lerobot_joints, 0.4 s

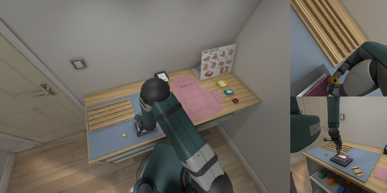R joints -60 60 125 -41 -2, 264 383 74, 2 -1 -100, 47 88 0, 5, tips 16 32 124, 16 60 125, 7 45 63. Torso joints 837. Base. Head 26 57. Camera 2 203 955, 48 24 -84, 44 -90 0
{"j1.pos": -60.1, "j2.pos": 59.8, "j3.pos": 124.7, "j4.pos": -41.5, "j5.pos": -2.4, "grip.pos": 5, "thumb_x.pos": 15.7, "thumb_y.pos": 32.3, "thumb_z.pos": 124.2, "index_x.pos": 15.6, "index_y.pos": 60.3, "index_z.pos": 124.8, "middle_x.pos": 6.7, "middle_y.pos": 44.9, "middle_z.pos": 62.7, "t1.pos": 836.9, "forward.pos": 0.0, "left.pos": 0.0, "turn_left.pos": 0.0, "pan.pos": 26.1, "tilt.pos": 57.3}

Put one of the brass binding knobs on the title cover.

{"j1.pos": -58.7, "j2.pos": 60.7, "j3.pos": 125.9, "j4.pos": -44.3, "j5.pos": 12.1, "grip.pos": 0, "thumb_x.pos": 16.7, "thumb_y.pos": 48.3, "thumb_z.pos": 119.2, "index_x.pos": 17.6, "index_y.pos": 46.3, "index_z.pos": 120.8, "middle_x.pos": 6.6, "middle_y.pos": 44.4, "middle_z.pos": 63.3, "t1.pos": 836.6, "forward.pos": 0.0, "left.pos": 0.0, "turn_left.pos": 0.0, "pan.pos": 26.0, "tilt.pos": 57.3}
